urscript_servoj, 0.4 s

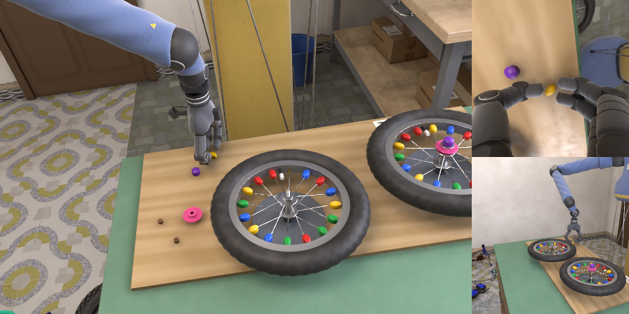R joints 77 49 -124 120 -54 -29 -2, 478 -278 26, 0 1 -100, -92 40 0, 22, tips 0 -23 158, 15 21 160, -15 21 160. Torso joints 879. Camera 1359 -313 789, -74 9 -67, 22 97 -11
servoj([1.3429, 0.8617, -2.1691, 2.1019, -0.9347, -0.4996, -0.0388])
rq_move(218)
set_thumb([0.000, -0.023, 0.158])
set_index([0.015, 0.021, 0.160])
set_middle([-0.015, 0.021, 0.160])
set_torso([0.879])

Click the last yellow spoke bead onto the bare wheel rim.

servoj([1.3326, 0.8605, -2.1691, 2.0920, -0.9240, -0.5039, -0.0488])
set_thumb([0.000, -0.024, 0.158])
set_index([0.015, 0.022, 0.160])
set_middle([-0.015, 0.021, 0.159])
